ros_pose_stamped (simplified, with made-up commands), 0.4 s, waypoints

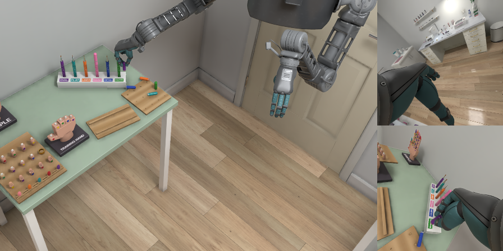R 193 -642 933, 0 -1 -100, -8 -100 1, 4, tips 15 36 125, 24 55 126, 6 55 126, -10 43 55. L 460 -3 1137, 0 0 -100, -100 0 0, 96, tips 15 12 123, 21 -106 124, 4 -106 125, -13 -107 122. Base. Camera 1638 -170 2301, -65 -7 -76, -19 98 7
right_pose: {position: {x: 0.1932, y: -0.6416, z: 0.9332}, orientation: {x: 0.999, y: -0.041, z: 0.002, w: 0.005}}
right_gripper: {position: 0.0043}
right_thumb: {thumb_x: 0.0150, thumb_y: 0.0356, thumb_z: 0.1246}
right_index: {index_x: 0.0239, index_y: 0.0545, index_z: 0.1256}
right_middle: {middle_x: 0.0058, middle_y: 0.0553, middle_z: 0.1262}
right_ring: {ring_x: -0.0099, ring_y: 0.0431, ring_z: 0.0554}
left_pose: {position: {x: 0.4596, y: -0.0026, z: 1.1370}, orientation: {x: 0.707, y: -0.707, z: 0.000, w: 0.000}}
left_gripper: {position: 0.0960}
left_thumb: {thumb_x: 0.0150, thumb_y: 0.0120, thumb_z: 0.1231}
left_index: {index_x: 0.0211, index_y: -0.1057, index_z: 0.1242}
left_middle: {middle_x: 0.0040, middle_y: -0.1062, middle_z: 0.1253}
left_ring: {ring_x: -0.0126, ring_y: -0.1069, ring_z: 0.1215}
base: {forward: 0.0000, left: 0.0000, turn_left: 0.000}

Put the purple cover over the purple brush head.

right_pose: {position: {x: 0.1993, y: -0.8011, z: 0.9809}, orientation: {x: 0.995, y: 0.097, z: 0.003, w: 0.012}}
right_gripper: {position: 0.0000}
right_thumb: {thumb_x: 0.0160, thumb_y: 0.0481, thumb_z: 0.1206}
right_index: {index_x: 0.0223, index_y: 0.0490, index_z: 0.1231}
right_middle: {middle_x: 0.0060, middle_y: 0.0484, middle_z: 0.1228}
right_ring: {ring_x: -0.0099, ring_y: 0.0427, ring_z: 0.0558}
left_pose: {position: {x: 0.4594, y: -0.0025, z: 1.1369}, orientation: {x: 0.707, y: -0.707, z: 0.000, w: 0.000}}
